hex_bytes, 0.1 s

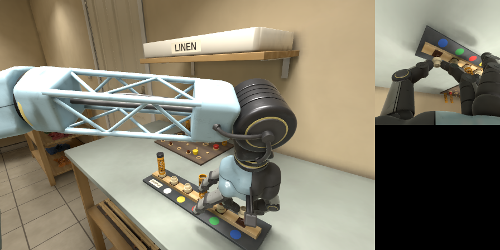R 116 343 364, 6 94 34, -96 -4 28, 15, tips 0 -22 176, 30 107 170, 0 16 178, -30 106 171. Camera 416, -2 33 94, 100 5 0

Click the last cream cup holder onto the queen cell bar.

800800800800800800FFF80080080080080080080081A80D8007FF7F4
